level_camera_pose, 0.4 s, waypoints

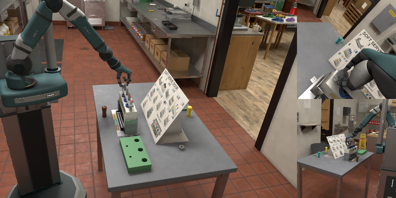R -98 663 1357, 1 100 1, 92 -1 39, 13, tips 15 26 125, 15 64 126, 7 44 71. Base. Camera 1714, 4 49 87, 100 -7 0
R475666589501600501592499539013t500500500i500500500m500500500 B500500500

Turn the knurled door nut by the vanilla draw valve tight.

R475666589500600501592499539020t494496500i507504500m500500499
